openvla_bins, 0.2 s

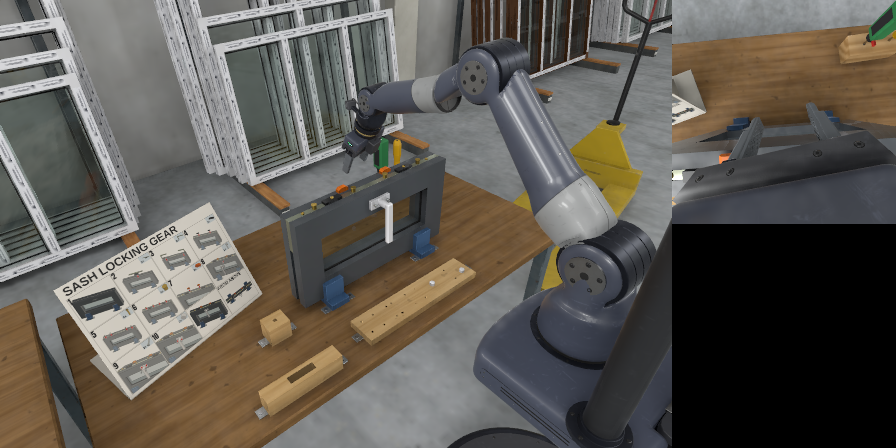R 53 -172 1231, -19 55 81, 67 -53 52, 64. Base. Camera 1629, -6 -82 -57

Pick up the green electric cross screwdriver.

115 140 144 108 145 135 149 128 128 128
